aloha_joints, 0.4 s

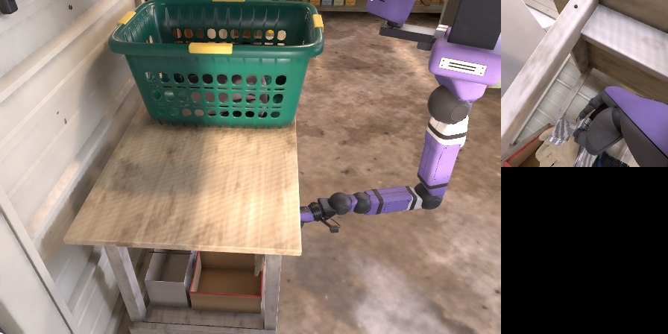R joints -41 -13 113 -3 -23 9, 355 359 305, 41 52 -75, 62 44 65, 17, tips 17 33 121, 21 68 123, 2 62 128, -12 60 119, -28 62 107. Torso joints 174. Base. Camera -14 1140 1283, 40 -67 -62, -86 -51 0
[-0.724, -0.221, 1.977, -0.050, -0.393, 0.151, 0.18, 0.017, 0.033, 0.121, 0.021, 0.068, 0.123, 0.002, 0.062, 0.128, -0.012, 0.060, 0.119, -0.028, 0.062, 0.107, 0.174, 0.000, 0.000, 0.000]

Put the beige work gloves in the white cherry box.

[-0.729, 0.045, 1.723, 0.030, -0.448, 0.138, 0.02, 0.010, 0.051, 0.114, 0.021, 0.068, 0.123, 0.006, 0.032, 0.113, -0.012, 0.060, 0.120, -0.028, 0.062, 0.107, 0.174, 0.000, 0.000, 0.000]
